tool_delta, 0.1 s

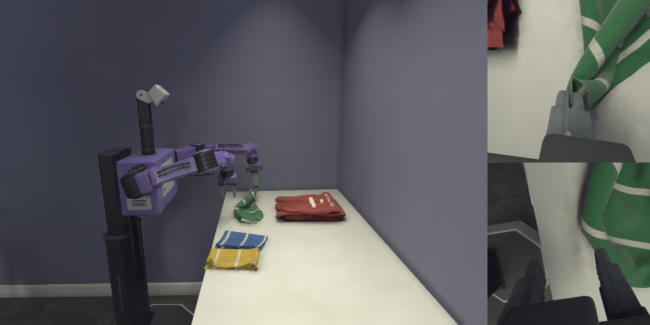R -99 523 1637, 0 97 26, 100 0 -2, 53. L 59 534 1885, 13 96 -26, -97 18 17, 2. Base. Camera 1456, -1 21 98, 100 3 0

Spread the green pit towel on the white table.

R498500500 L502498501500500500499 B500500500
